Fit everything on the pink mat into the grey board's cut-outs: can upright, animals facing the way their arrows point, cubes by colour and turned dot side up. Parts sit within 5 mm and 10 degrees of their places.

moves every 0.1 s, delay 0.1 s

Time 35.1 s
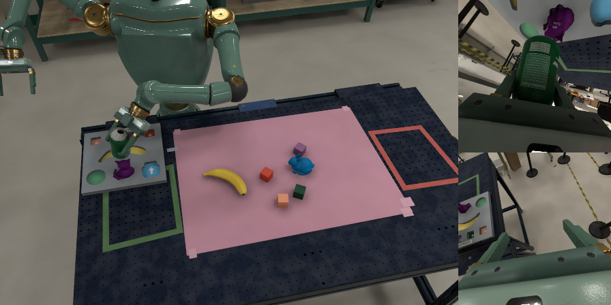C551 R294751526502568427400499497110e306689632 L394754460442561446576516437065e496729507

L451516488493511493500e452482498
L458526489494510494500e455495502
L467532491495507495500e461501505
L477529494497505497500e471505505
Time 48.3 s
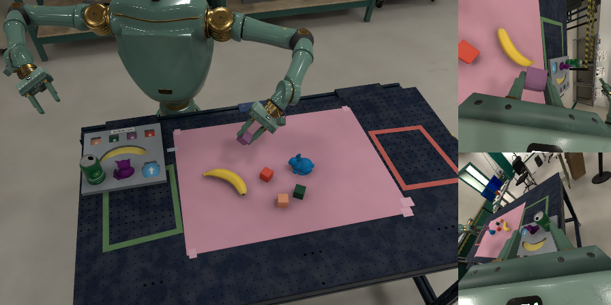C551 R346735488558536427420544458060e291716595 L503754470430561463430430516036e564722558

R538494479495493489500 L454483488512492513500
R537495478496493489500 L454483487512493514500
R536495477495493489500e509524462 L454484487511492514500
R535496476495493489500 L454485487512492514500
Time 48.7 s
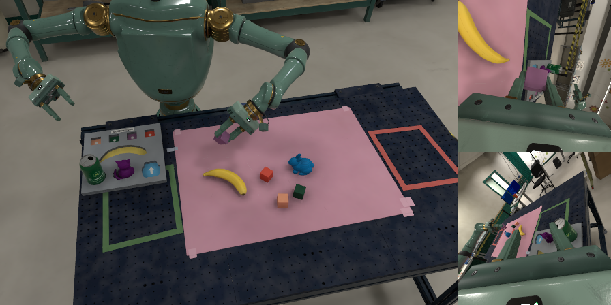C551 R361733479570522432433552448060e294727579 L484747464423553465445417496036e558726546

R535496476495493489500 L454485488512492514500
R534498476496493489500 L455486487512492514500
R534499477495493489500 L455487487511492513500
R534500477495493489500 L455487487511492513500
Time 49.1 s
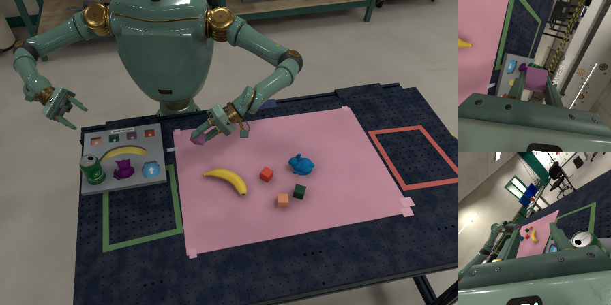C551 R376733468579506439448558438060e302740563 L465741458417544465463410475036e550729535

R533500477495493489500 L455488487512492514500
R533500477496493489500 L455489487512492514500
R532501478496494491500 L456490487512492513500
R531500479497496493500 L456490487512492513500
